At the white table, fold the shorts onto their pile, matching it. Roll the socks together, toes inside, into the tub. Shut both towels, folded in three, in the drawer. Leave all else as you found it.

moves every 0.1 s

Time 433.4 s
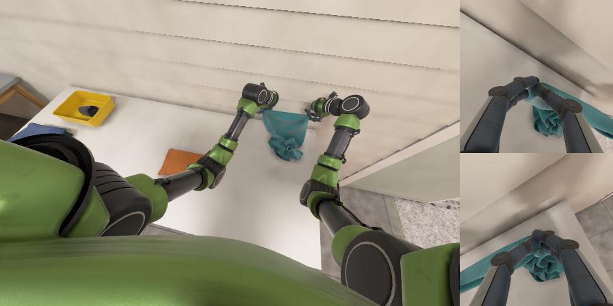C562 R602648380509589544581519445000t500497646i512502647m488512647e577638275 L545648392509590544596481519000t500503645i512492648m488482645e478637298

R490459497506498498500 L490460497507502499500
R490460498506498498500 L490460498506502499500
R490459499506498498500 L489460499506502500500
R490459500505498498500 L489459500506502500500
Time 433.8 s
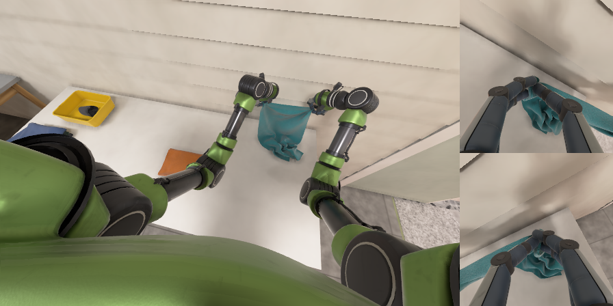C562 R599635380510586550583520448000t500497646i512502647m488512647e577637277 L542635391511586550597479515000t500503645i512492648m488482645e478636300

R489459501505498497500 L488460501506502501500
R488460501505498497500 L488460501506502500500t500492496
R487461501505498497500 L487460501505502500500
R486460501505498498500 L486461501505502500500
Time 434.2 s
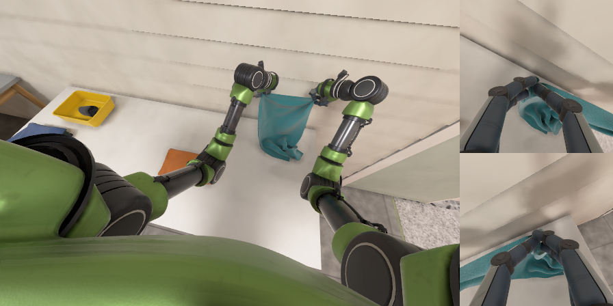C562 R595619381512582556585521452000t500497646i512502647m488512647e578634281 L538620392512582556597478511000t500503645i512491648m488482645e479634303

R486461501505498498500 L485460501505502501500
R485460501505498498500 L485461502506502501500
R485462501505498497500 L485461502506502501500
R485461501505498497500 L485461501506502500500
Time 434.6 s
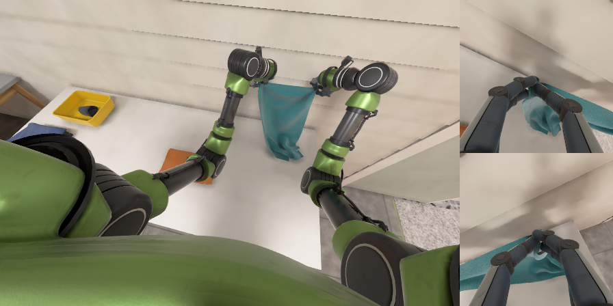C562 R590607381513578561587521455000t500497646i512502647m488512646e578631286 L533607393513578561597478507000t500503645i512491648m488482645e479630307

R485461501505498497500 L484462501506502500500
R485461501506497497500 L484461501506501500500
R485461501506498498500 L485461502505501501500
R485461502505498498500 L485461502505501501500
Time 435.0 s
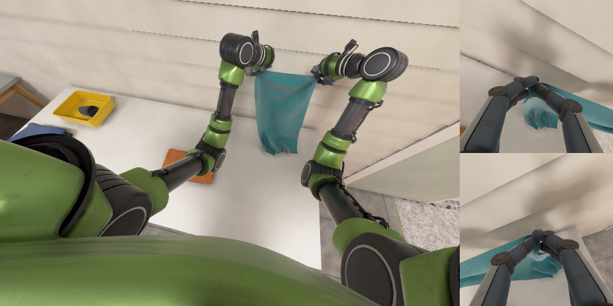C562 R586594382513574566589521459000t500496646i512502647m488512646e577626291 L528594394514574566598478504000t500503645i512491648m488482645e479626312

R486461502504499498500 L486461502504502501500
R486460503503498498500 L485461503504502500500
R486461503503499498500 L485461503504502500500
R486461504503499498500 L485461504504501500500
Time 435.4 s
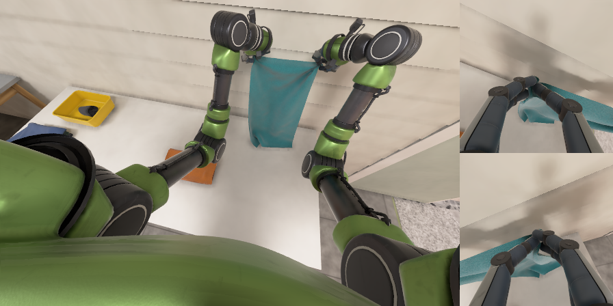C562 R581581384514571569590521461000t500496646i512502647m488511646e577620297 L524581395515571569598479501000t500503645i512491648m488482645e479620318

R485461504504499498500 L486461504504501501500
R485461505504498498500 L486461505504501501500
R487462505504498498500 L486462505504501501500
R489467505503499498500 L488468505503501500500
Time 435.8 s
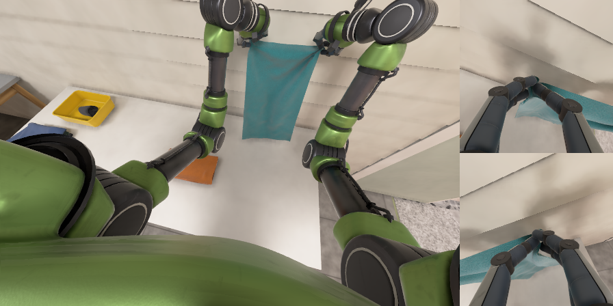C562 R577570385514568572591520463000t500496646i512502647m488511646e575612303 L520570397515568572598480499000t500503645i512491648m488482645e479612324

R491475504502499498500 L490475504503501500500
R494484502 L494485502
hold
R499497498501500500500
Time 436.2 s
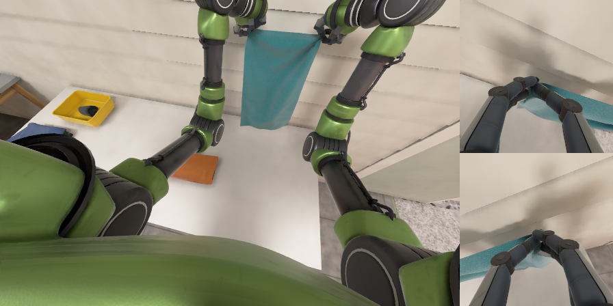C562 R575562387515566574591519464000t500496646i512502647m488511646e574607306 L517562399516566574598480497000t500503645i512491648m488482645e479608327

R499499498
hold
hold
hold
